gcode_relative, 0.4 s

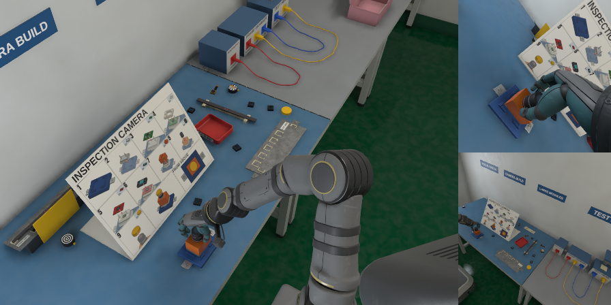R 439 -124 77, -2 0 -100, 99 16 -2, 42, tips 13 12 104, 18 66 106, 3 67 105. Base. Camera 51 354 1092, 34 -57 -75, -86 -51 0

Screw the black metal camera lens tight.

G91 G1 X-1.1 Y-0.8 Z-0.9 A-0.4 B-0.2 C45.5 S41.9
